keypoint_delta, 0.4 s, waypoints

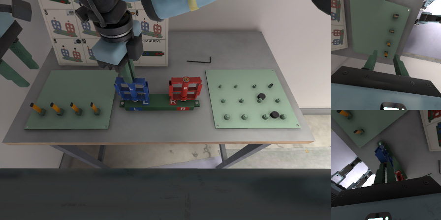R -93 312 280, 0 100 -1, 34 1 94, 7. L -324 277 259, -1 100 0, 0 0 -100, 45. Base. Head 0 60. Camera 443, 0 87 50, 100 0 0

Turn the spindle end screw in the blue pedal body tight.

R498500500490500518509500481 L499501500 B500500500 E500500
